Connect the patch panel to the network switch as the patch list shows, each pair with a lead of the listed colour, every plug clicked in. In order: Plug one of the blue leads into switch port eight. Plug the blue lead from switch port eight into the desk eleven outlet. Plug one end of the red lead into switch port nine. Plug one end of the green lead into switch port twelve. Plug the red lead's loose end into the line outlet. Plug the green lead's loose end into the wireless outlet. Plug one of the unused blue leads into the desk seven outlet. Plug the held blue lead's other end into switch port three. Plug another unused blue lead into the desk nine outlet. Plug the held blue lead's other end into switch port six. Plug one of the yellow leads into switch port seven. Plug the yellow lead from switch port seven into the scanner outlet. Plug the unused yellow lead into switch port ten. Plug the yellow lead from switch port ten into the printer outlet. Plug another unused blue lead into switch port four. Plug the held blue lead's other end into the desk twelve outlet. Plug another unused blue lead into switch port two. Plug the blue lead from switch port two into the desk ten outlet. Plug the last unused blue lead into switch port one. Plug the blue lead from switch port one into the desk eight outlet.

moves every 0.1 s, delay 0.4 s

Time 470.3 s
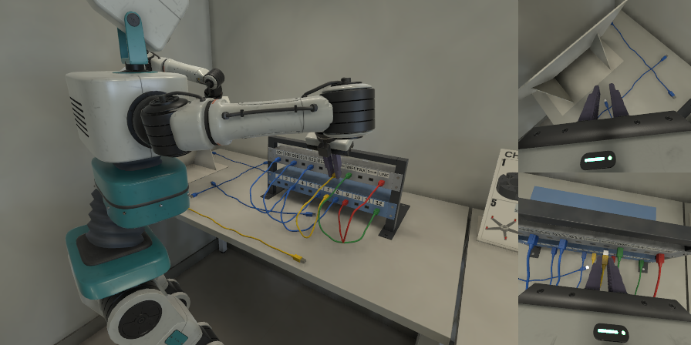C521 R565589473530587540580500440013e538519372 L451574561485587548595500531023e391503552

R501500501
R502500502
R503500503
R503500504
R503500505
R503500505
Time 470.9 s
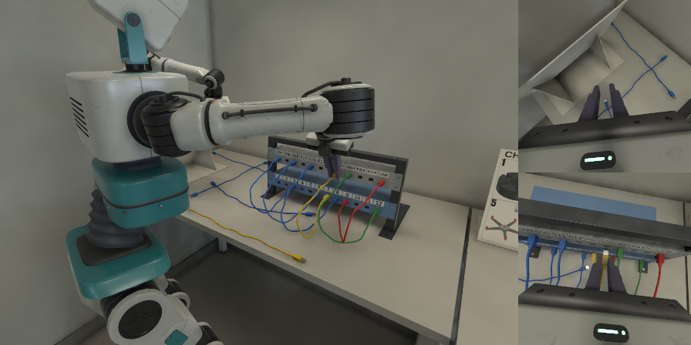C521 R565589473530587540580500440013e538519372 L451574561485587548595500531023e391503552

R503500505
R504499505
R504499505
R504499505
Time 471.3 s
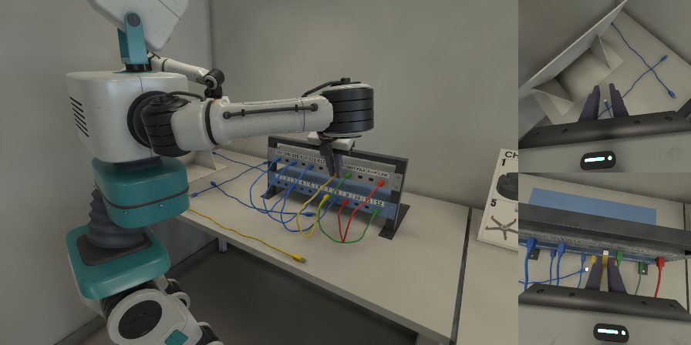C521 R567589475530587540580500440013e538519374 L451574561485587548595500531023e391503552

R504499505
R505499506
R505499506
R505499507
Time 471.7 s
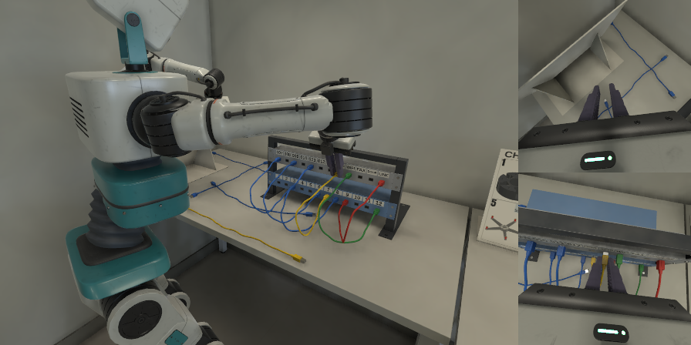C521 R568589477529587540580500440013e539519376 L451574561485587548595500531023e391503552

R506499507
R505499507
R506499507
R507500509
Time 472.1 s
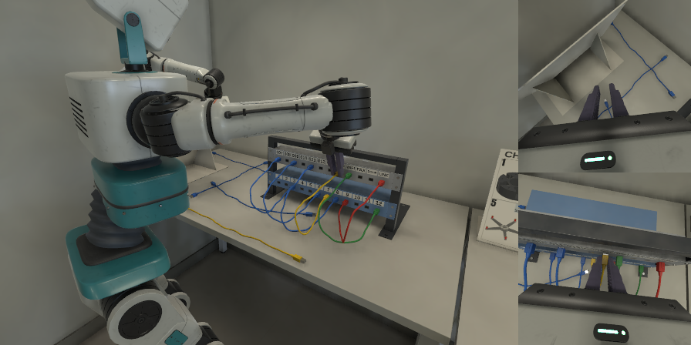C521 R569589477529587539580500440013e539519377 L451574561485587548595500531023e391503552

R508500510
R501501501501500499500
hold
hold
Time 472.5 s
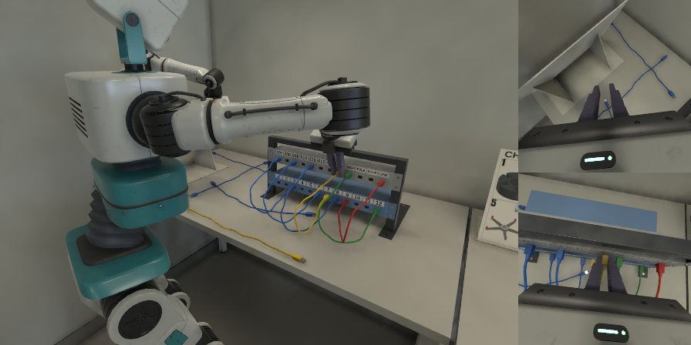C521 R569589478529588538580500440013e539519379 L451574561485586548595499531023e391503552

hold
hold
hold
R501500501502500499500
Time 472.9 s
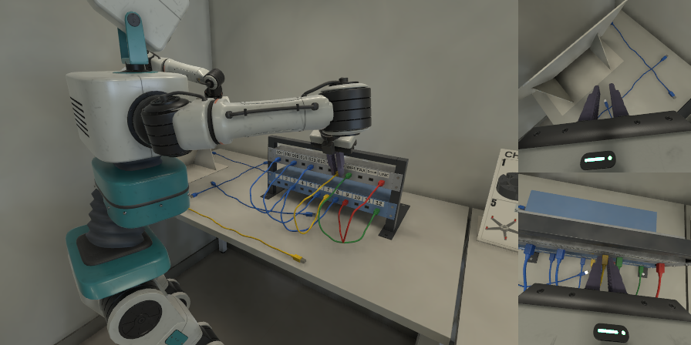C521 R569589478529587539580500440013e539519378 L451574561484587548595500531023e391503552

R501500501502500499515
R500499500501500500507
hold
hold
hold
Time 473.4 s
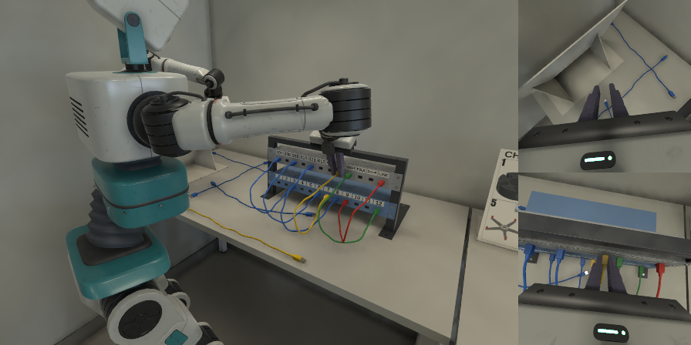C521 R569589478530587540580500440013e539519378 L451574561485587548595500531023e391503552

hold
R500499500
R499488498
R496477494500502500500
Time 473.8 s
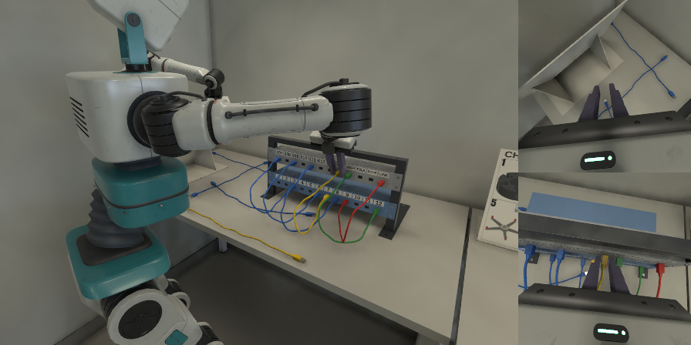C521 R569589478530587540580500440020e539519377 L451574561485587548595500531023e391503552

R486474480500508500500
R477479466499516500500
R472488457499524500500
R470499454500529500500
R472508456500531500500e498496492
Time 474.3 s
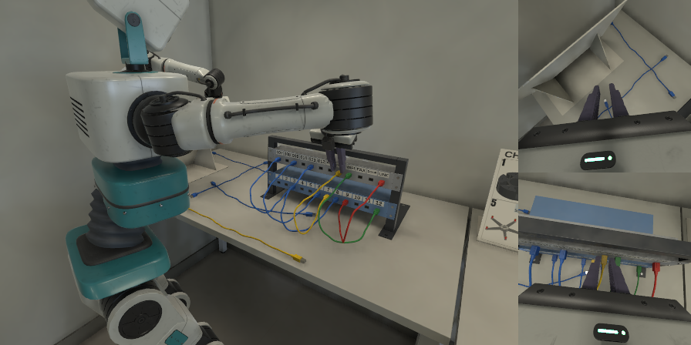C521 R568584477530586540579500439020e538517375 L451574561484587548595500531023e391503552

R475515459499531500500e500496504
R476520463499532501500
R477524465499532501503
R477528466499532501500
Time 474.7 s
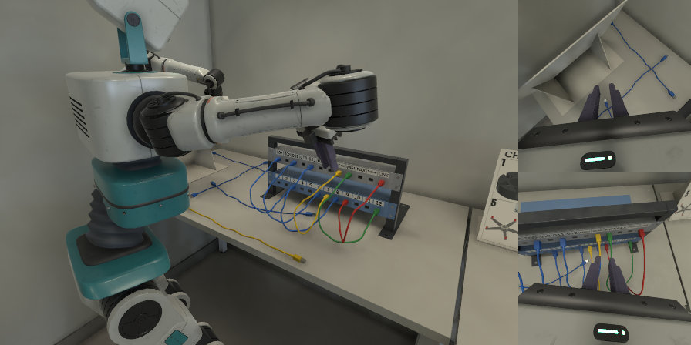C521 R556578459542586528555500417020e536514366 L451574561484587548595500531023e391503552

R477530467499531500500
R476532468499531500500
R476534468500531500500
R477538470500529500500
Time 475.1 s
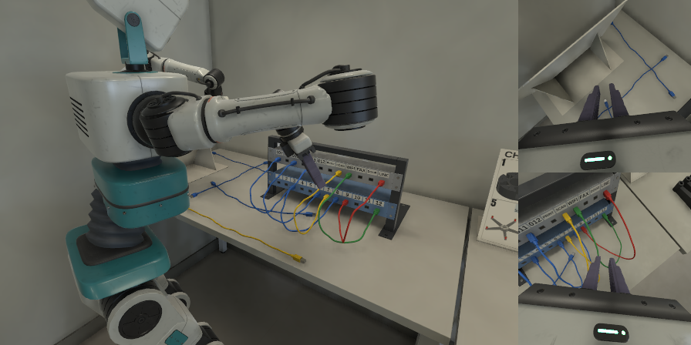C521 R546586443550587506511500401020e537514369 L451574561484587548595500531023e391503552

R479540473500526500500
R485534481500519501500e500518508
R490525488500511501500
R495514495500505500500
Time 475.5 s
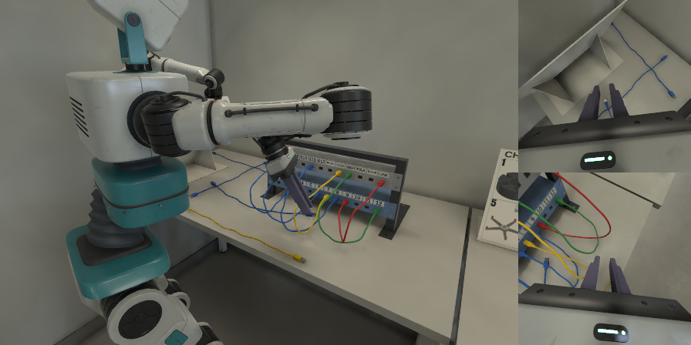C521 R535600428547586482464500407023e539522377 L451574561485587548595500531023e391503552

R499505499
hold
hold
R499508501
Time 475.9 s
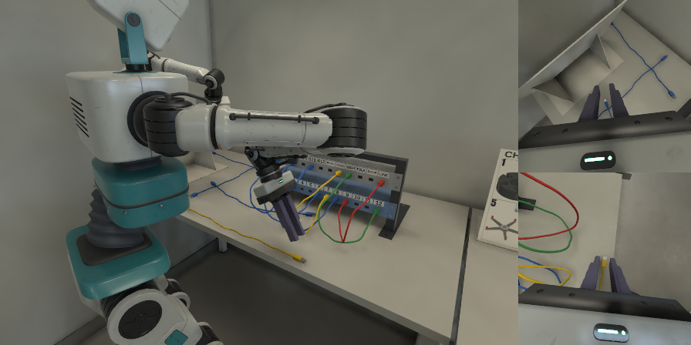C521 R528615419539586469438500421023e539531381 L451574561485587548595500531023e391503552

R499516502
R499522502
R499525502
R499522502
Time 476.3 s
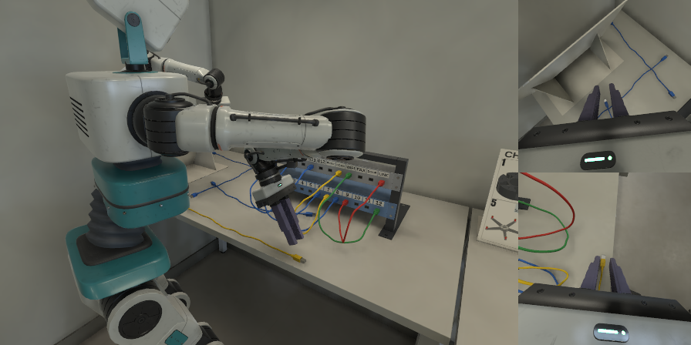C521 R528616419539586468437500422023e539531381 L451574561485587548595500531023e391503552

R499517501
R500509500
hold
R500500500
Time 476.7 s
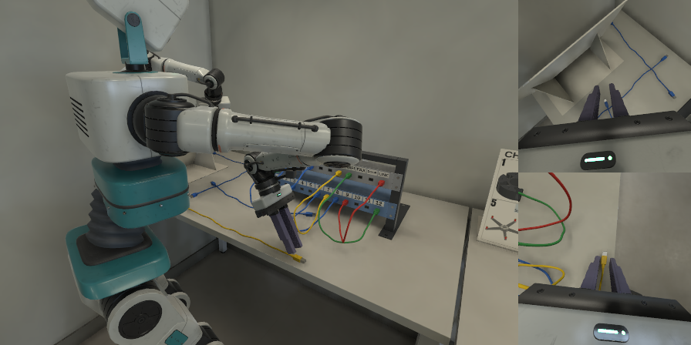C521 R527625420539586468437500422023e539537384 L451574561485587548595500531023e391503552

R500500500501500500477
hold
hold
hold
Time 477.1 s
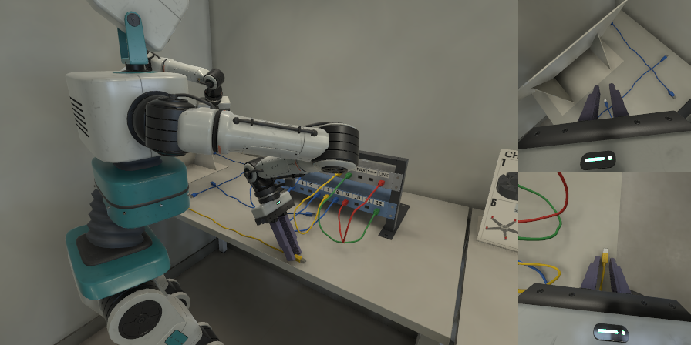C521 R527630420539586468437500422023e539539385 L451574561485587548595500531023e391503552

hold
hold
hold
hold
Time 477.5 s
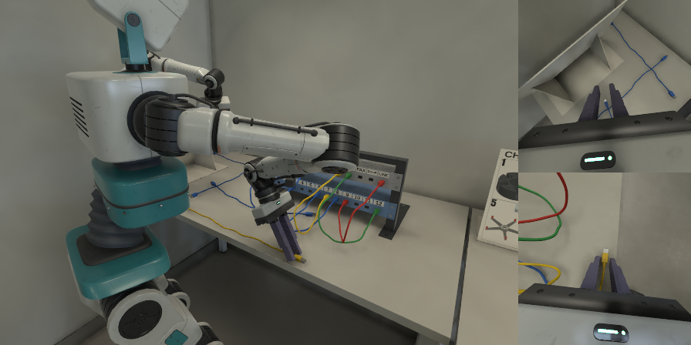C521 R527630420539587469437500422023e539539385 L451574561485587548595500531023e391503552

R500486501
R501469501
R507455502
R515448504
R524447507
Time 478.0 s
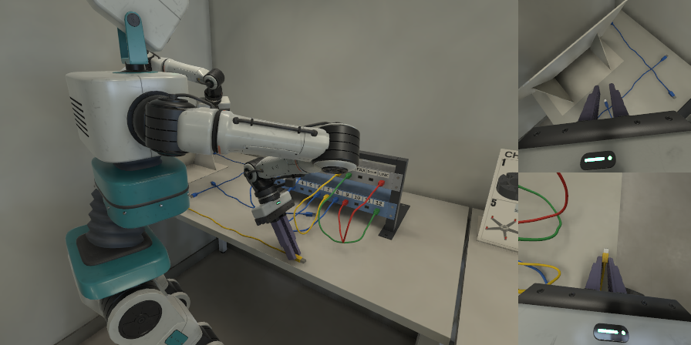C521 R527629420539586469437500422013e539539385 L451574561484587548595500531023e391503552

R532450509
R538453510499500500500e497467491
R541456512499499500500e496465495
R544459513500494500500e495474495
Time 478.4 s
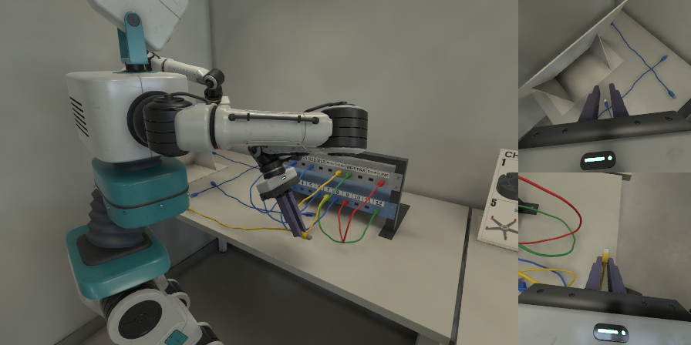C521 R532608422539587469438501422013e539529380 L451574561484587548595500531023e391503552

R547463513500487499500
R547469513500479499500
R544474512500473499500
R535482511500469499500
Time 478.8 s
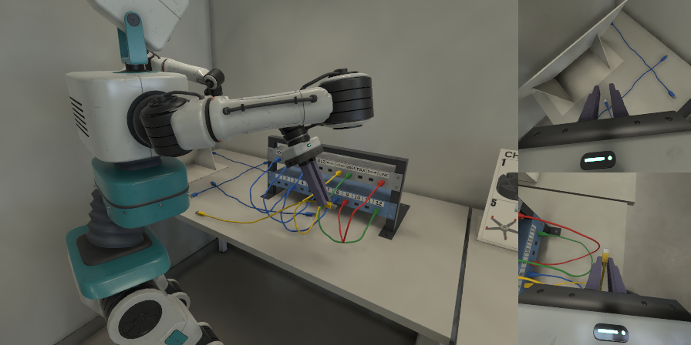C521 R549588427539587469439499421013e538515376 L451574561485587548595500531023e391503552

R526491509501467499500
R519498509500467500500
R513502510500467500500
R505505515500466500500
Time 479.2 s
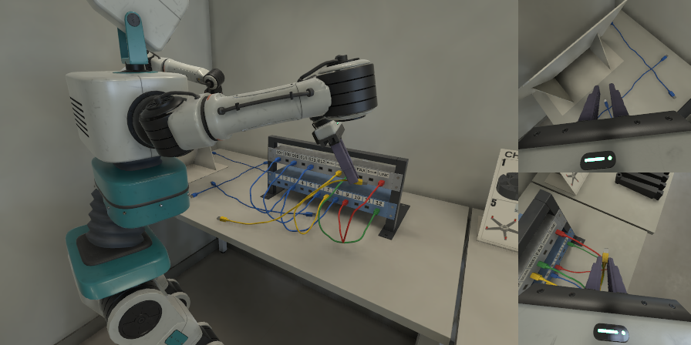C521 R569575432547587484469499405013e536510369 L451574561485587548595500531023e391503552

R497508521500466500500
R489508528500467500500
R486509533501467500500
R497514536501469500500
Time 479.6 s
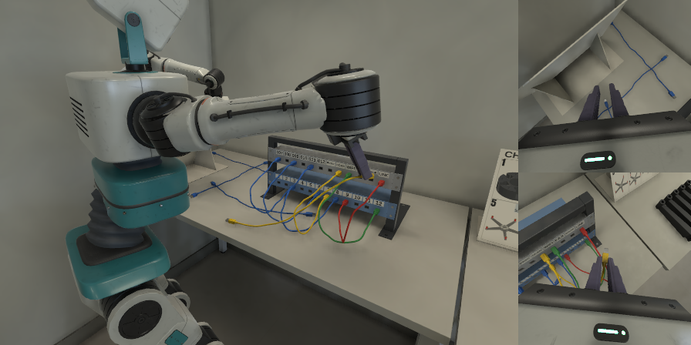C521 R576574436549587509519500402013e533513357 L451574561485587548595500531023e391503552

R509523536500472500500
R512538527500482500500
R509551515501492500500
R505557506e505517513
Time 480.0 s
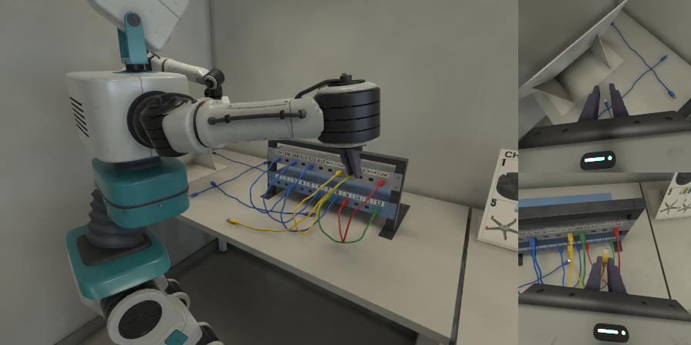C521 R572578449538587532564500423013e533517353 L451574561485587548595500531023e391503552

R504556503
R504544506
R505530507
R504515505
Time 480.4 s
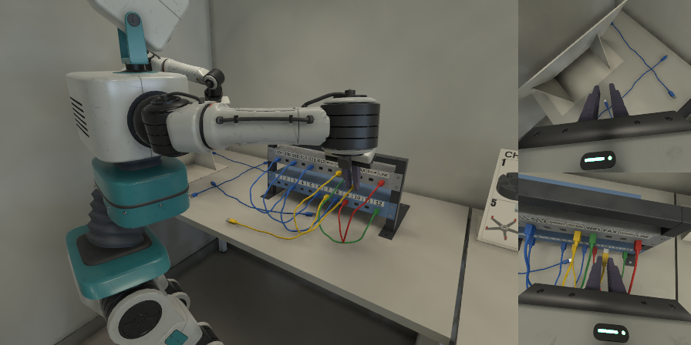C521 R577596459529587540580501440013e536523361 L451574561485587548595500531023e391503552

R502505502
hold
hold
hold
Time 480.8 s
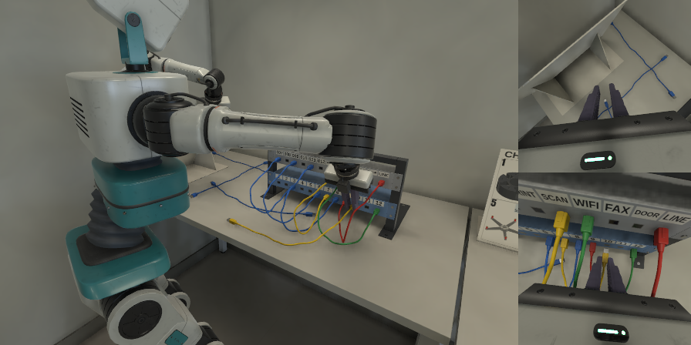C521 R579613462529587540580501440013e538529367 L451574561485587548595500531023e391503552

hold
R502500501
R504500503
R504500505
R503500505
R503500505
R503500504
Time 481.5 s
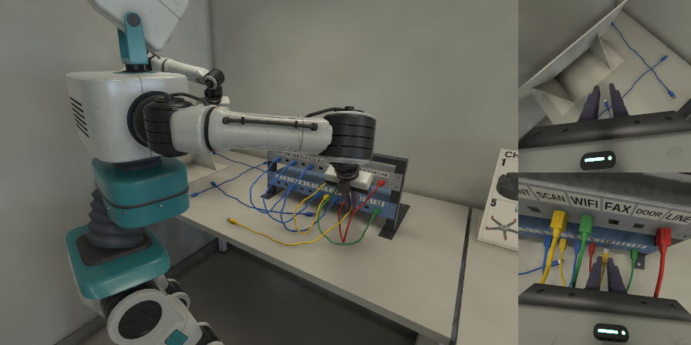C521 R579614462530587540580500440013e538530368 L451574561485587548595500531023e391503552

R504500505
R505500506500500499500
R505500506
R505500506
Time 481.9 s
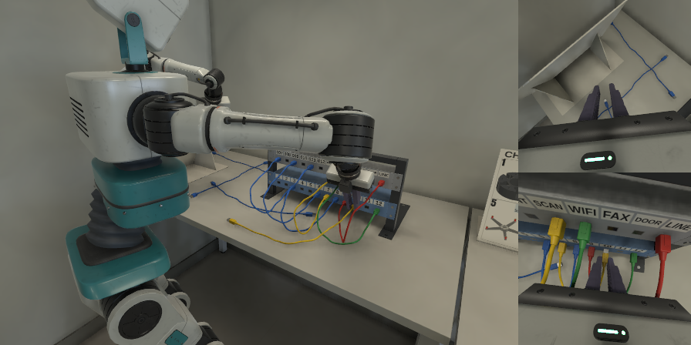C521 R581614464529587540580501440013e538530370 L451574561485587548595500531023e391503552

R505500506
R506500507
R506500507
R506500507
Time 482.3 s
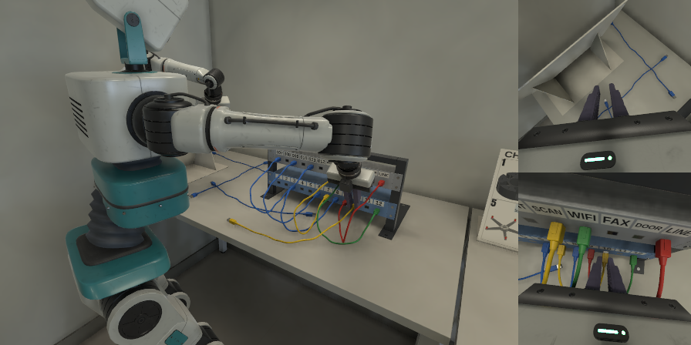C521 R581614465530587539580500440013e539530372 L451574561485587548595500531023e391503552

R507500508
R501501501500500500500
R501501501501500499500
hold
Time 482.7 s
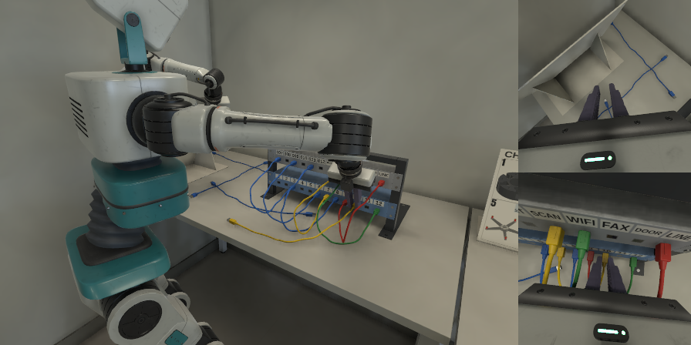C521 R582614466529587539580500440013e539530373 L451574561485587548595500531023e391503552

hold
hold
hold
R501500501
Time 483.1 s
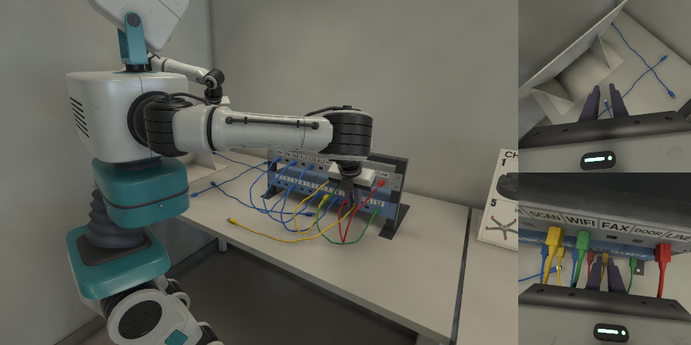C521 R582614466529587539580500440013e539530373 L451574561484587548595500531023e391503552

R500500500501500500514
R500500500501500500507
hold
hold
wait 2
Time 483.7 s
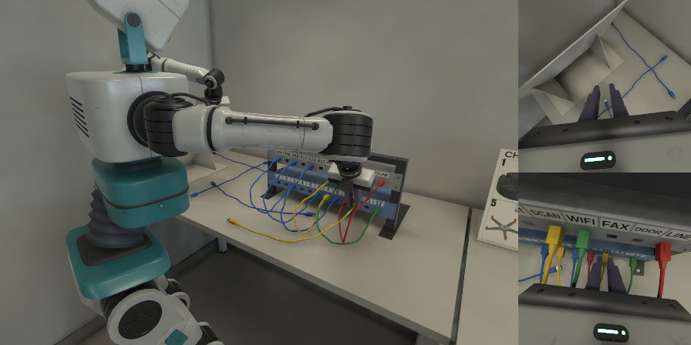C521 R582614466530587540580500440013e539530373 L451574561484587548595500531023e391503552

R500497500
R500485500
R500470500
R499454498
R497443496
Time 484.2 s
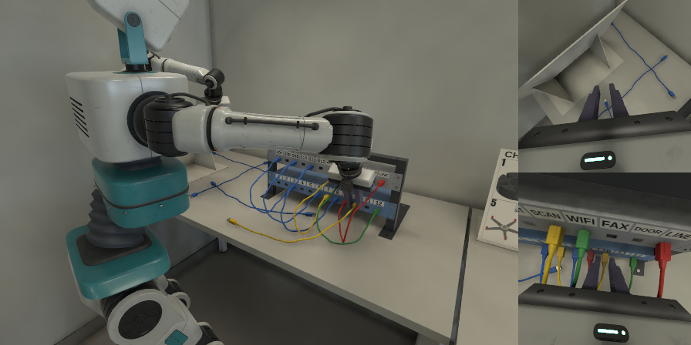C521 R582614466530587540580500440020e539530372 L451574561485587548595500531023e391503552

R491441492499501500500
R482448488498504502500
R467467478494512505500e495479490
R453486469491519508500e495481492
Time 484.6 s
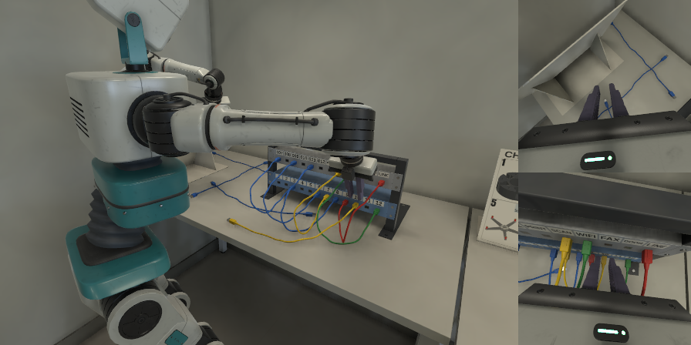C521 R582601466530587540580500440020e538526370 L451574561484587548595500531023e391503552

R444498471490524511500
R441504477490527514503
R441508487490529515500
R442511495491530517500
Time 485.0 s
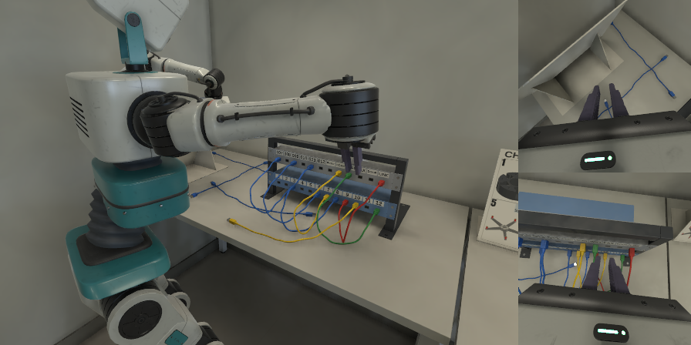C521 R574580460530589534575500433020e536516364 L451574561484587548595500531023e391503552

R443513501494529518500e504497527
R444514505496529518500e503499523
R445513507498529518500e502502517
R445513509500529518500
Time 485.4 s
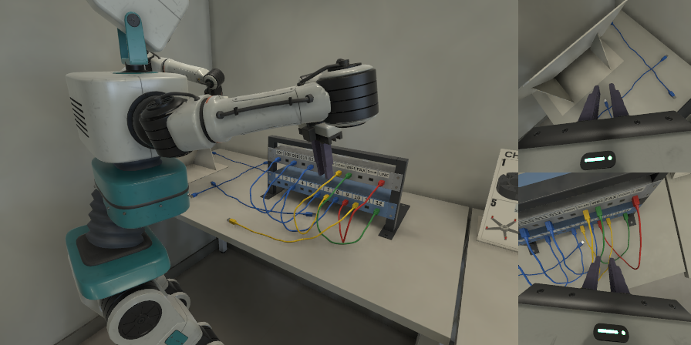C521 R549580450522597511543501410020e536512368 L451574561484587548595500531023e391503552

R445514510502529519500
R446517511504529518500
R449525513507529517500
R453534514509529516500
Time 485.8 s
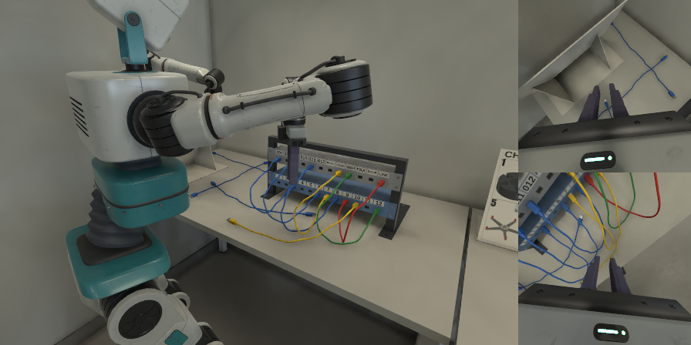C521 R524585452498600500500500400023e537511378 L451574561484587548595500531023e391503552

R460543514509527514500
R468546512509523511500e501528494
R477539509507516508500
R485528506505510505500
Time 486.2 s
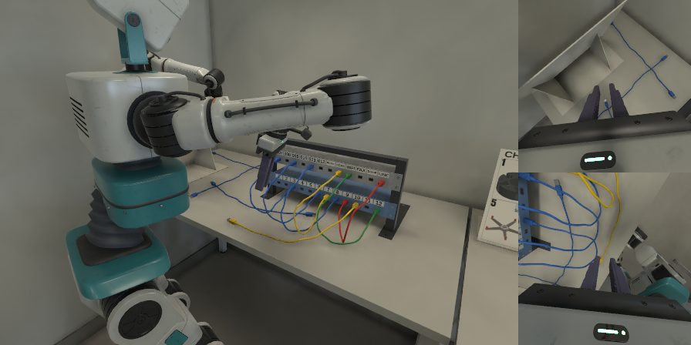C521 R501594457475596512456500410023e539518377 L451574561485587548595500531023e391503552

R493516503503505503500
R498506501
hold
hold
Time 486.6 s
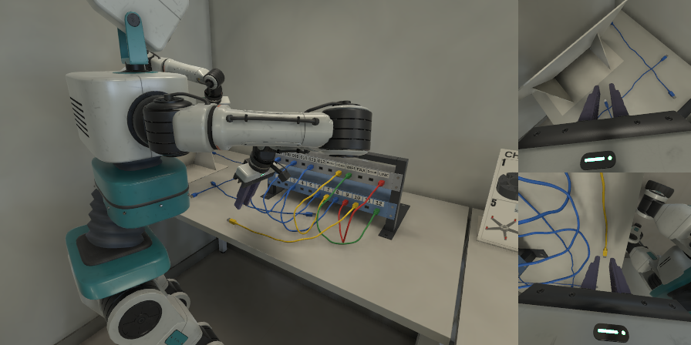C521 R486612462467588533429500430023e539529375 L451574561485587548595500531023e391503552

hold
R497508504500497500500
R494516508500494500500
R491522510500491500500
R491524510501491500500
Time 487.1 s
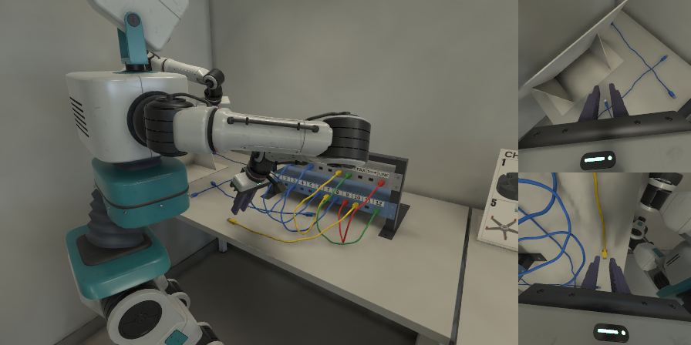C521 R485616463466587537426499433023e539533374 L451574561485587548595500531023e391503552

R493522507501495499500
R496518504
R498510502500500500500
R500503501
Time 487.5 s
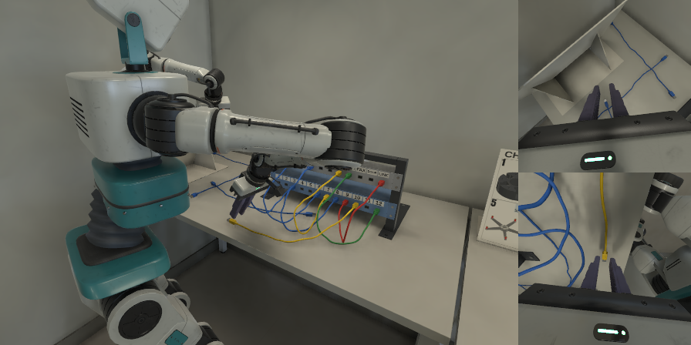C521 R482622466463587534432499427023e539536381 L451574561484587548595500531023e391503552

hold
R500500500500500500477
hold
hold
